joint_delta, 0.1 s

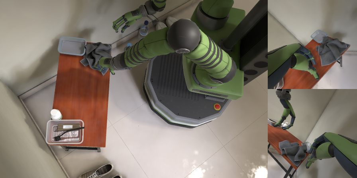R joints -38 60 -30 138 -12 -78 8, 540 -23 643, 45 29 -84, 75 40 54, 30, tips 15 17 147, 23 61 143, 6 62 143. L joints -10 34 -18 128 4 -14 -21, 553 235 646, -8 1 -100, -98 16 8, 31, tips 15 -15 147, 23 -61 143, 6 -62 144. Torso joints 285. Camera 477 773 1915, -5 -35 -94, -98 -17 12

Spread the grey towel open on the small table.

R530594516471472362474490t500506500i500498500m500498499 L484528507516507471501498t500497500i500499500m500499500
